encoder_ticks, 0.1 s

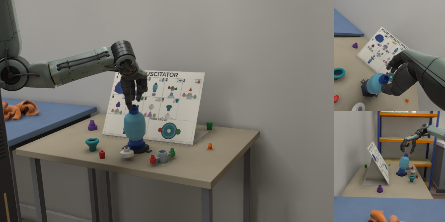R joints 54 -4 107 46 -83 -63, 444 -219 971, 20 10 -97, 96 19 22, 52, tips 19 20 149, 30 92 150, 8 92 150, -13 48 80. Torso joints 821. Base. Camera -890 -992 1328, 87 42 -25, 42 -91 -4
2667,2004,3262,2574,1102,1336,52,19,20,149,30,92,150,8,92,150,-13,48,80,821,0,0,2048

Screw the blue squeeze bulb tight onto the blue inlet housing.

2659,2002,3231,2574,1130,1317,53,19,20,149,30,92,150,8,92,150,-13,49,80,821,0,0,2048
